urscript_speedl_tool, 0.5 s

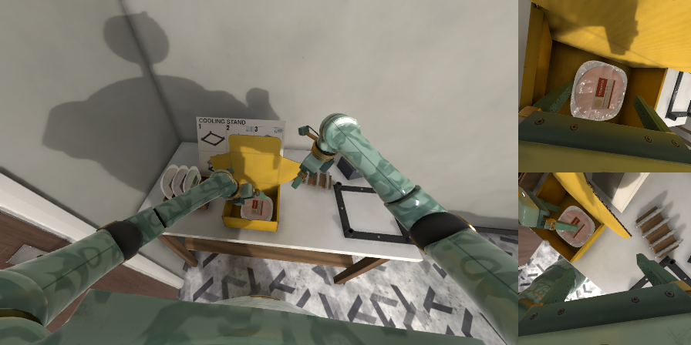R 158 453 388, -17 97 15, 65 0 76, 110. L -36 627 401, 42 87 26, 91 -41 -10, 110. Base. Head 6 49. Camera 702, 0 75 66, 100 0 0

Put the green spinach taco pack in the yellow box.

speedl(in_tool([0.000, 0.000, 0.000, 0.00, 0.00, 0.00]), a=5) # right
rq_move(0) # right
speedl(in_tool([0.010, -0.014, -0.026, 0.55, 0.00, 0.18]), a=5) # left
rq_move(0) # left
set_base([0.000, 0.000, 0.000])
set_head([0.00, 0.00])
